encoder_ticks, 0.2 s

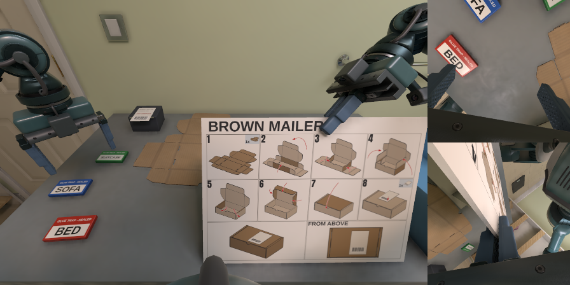R joints 133 57 -123 94 -20 92 -47, 378 -210 251, -38 63 -68, -88 -1 48, 3. L joints 130 63 -116 112 -71 94 -90, 401 300 160, 0 1 -100, 70 -71 -1, 110. Torso joints 295. Base. Head 0 38. Camera 116 0 416, 79 0 -61, 0 -100 0
3564,2693,647,3117,1815,3097,1517,3,3525,2764,728,3317,1244,3114,1021,110,295,0,0,2048,2048,2477

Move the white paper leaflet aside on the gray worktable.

3569,2690,653,3111,1819,3105,1524,0,3526,2765,728,3317,1244,3114,1021,110,295,0,0,2048,2048,2477
